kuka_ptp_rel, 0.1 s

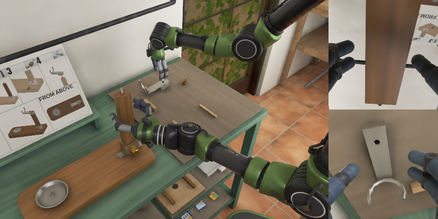R joints 8 30 58 -30 -60 -136, 676 -356 109, -6 -5 -100, -71 70 1, 61, tips 0 -40 146, 12 39 146, -12 38 147. L joints -20 -6 90 -100 -30 11, 630 56 239, 87 -50 0, 50 87 0, 72, tips 0 45 145, 12 -44 147, -12 -44 147. Torso joints 786. Base. Camera 264 657 859, 27 -69 -67, -94 -35 -1

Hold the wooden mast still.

R: PTP_REL {A1 0.03, A2 0.10, A3 -0.20, A4 -0.01, A5 0.10, A6 0.02}
R: GRIP(61.3)
L: GRIP(71.7)
